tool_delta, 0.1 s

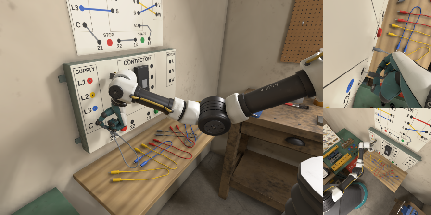R -238 348 589, -77 59 -25, 43 76 48, 1, tips 18 35 106, 19 56 108, 7 45 63, -11 43 56, -22 41 51. Base. Camera 549, -1 41 91, 100 2 0

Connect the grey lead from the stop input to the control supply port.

R503499501500500502499t502514492i503486490m500500500r500500500l501500500 B500500500
